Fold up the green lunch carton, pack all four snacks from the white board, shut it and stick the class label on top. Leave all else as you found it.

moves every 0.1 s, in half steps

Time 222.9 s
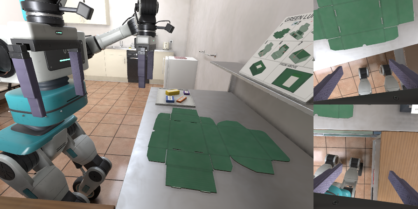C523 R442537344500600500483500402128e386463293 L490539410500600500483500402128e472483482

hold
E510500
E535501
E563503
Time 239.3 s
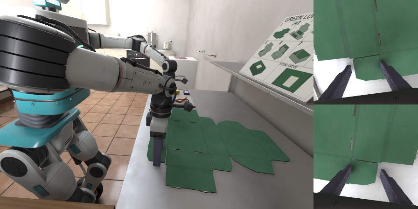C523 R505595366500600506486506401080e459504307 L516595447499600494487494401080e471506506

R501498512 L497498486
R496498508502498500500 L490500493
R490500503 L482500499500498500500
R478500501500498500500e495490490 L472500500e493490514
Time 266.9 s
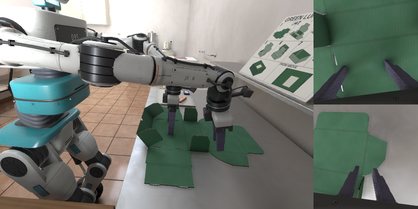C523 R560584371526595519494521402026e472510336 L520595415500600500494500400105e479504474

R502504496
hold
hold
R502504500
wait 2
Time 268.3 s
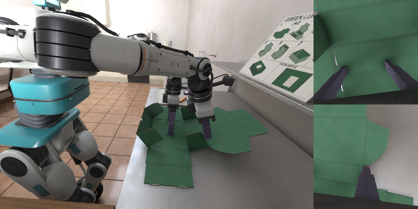C523 R547576372534592517494521402000e466502318 L520595415500600500494500400105e479504474

R447484509500500496500
R445492509498500496500
R443502509498500496500
R444510507500502496500
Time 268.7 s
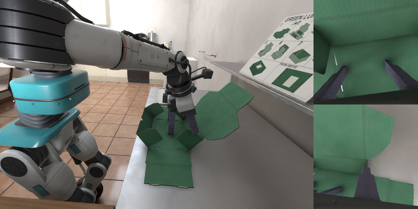C523 R536573374540590517495521402000e460498309 L520595415500600500494500400105e479504474

R446518505500502496500
R450524505498500496500e483498477
R458530504498500498500e489500485
R466530502498502498500
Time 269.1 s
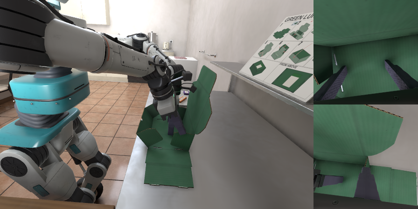C523 R526576375545588516495521402000e456497303 L520595415501600500494500400105e479504473

R476528499
R484524499500500500500 L496524500500500502460
R494518498 L496508500
L496486502500500500460
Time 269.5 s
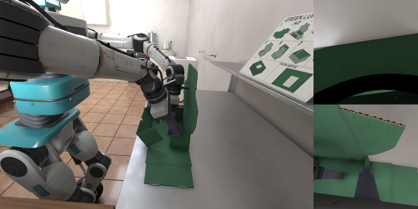C523 R523578375547587517495522403000e455499301 L519595415500600500494500400105e479504474

L493448510496500500500
L493412518494500500500
L488404527490500501460e488442561
L484410537486500501460
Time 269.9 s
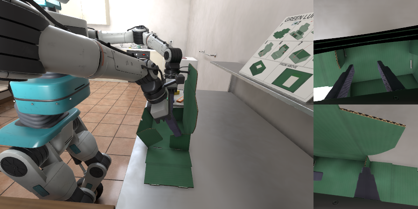C523 R523578375547587517495522403000e455499301 L517577420501600494494494400065e478494484

L475430547486500499460
L467454554486500499460
L460478560486498501460
L456498562488498501460
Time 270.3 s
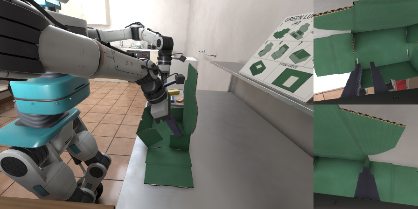C523 R523578375547587517495522403000e455499301 L509568432503599483495483402015e470489505

L467516546490500501476
L486528527e482512533
L507534510498500502500e500508502
L524532499e511514487
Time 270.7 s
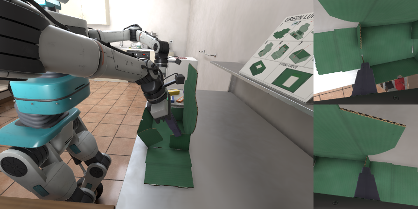C523 R523578375547587517495522403000e455499301 L507572437503598479495479402000e466491514

L530532496
L528534496
L524534495
L522534495
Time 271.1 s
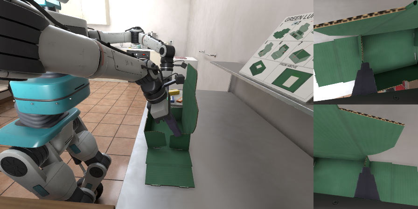C523 R523578375547587517495522403000e455499301 L514577436503598478495479402000e469495510

L520524495
L514512497
L508506496
hold
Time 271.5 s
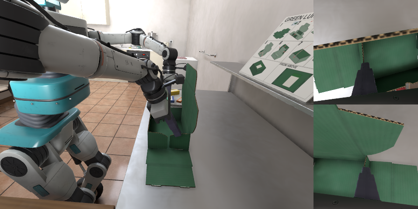C523 R522578375547587517495522403000e455499301 L517580436502598479495479402000e470497507

hold
hold
R498504494496500502523 L500504500500496500500
R495494490494500504530 L496506500500494500500
